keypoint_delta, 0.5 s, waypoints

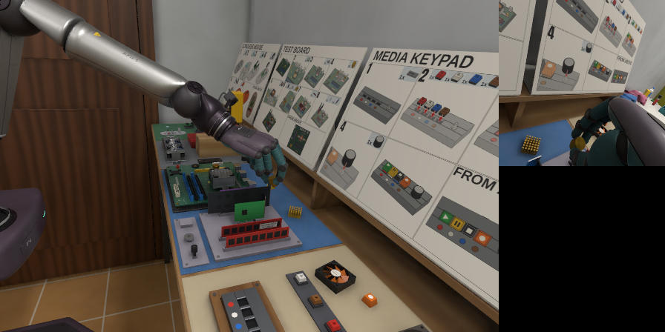R 64 260 572, 39 92 4, 82 -33 -48, 11, tips 15 34 124, 24 59 125, 6 60 125, -11 43 56, -22 42 51. Base. Camera 372, 2 38 92, 100 -6 0

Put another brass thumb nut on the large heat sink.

R452517584424510479414528503t501515495i498492497m500492497r500500500l501499501 B500500500
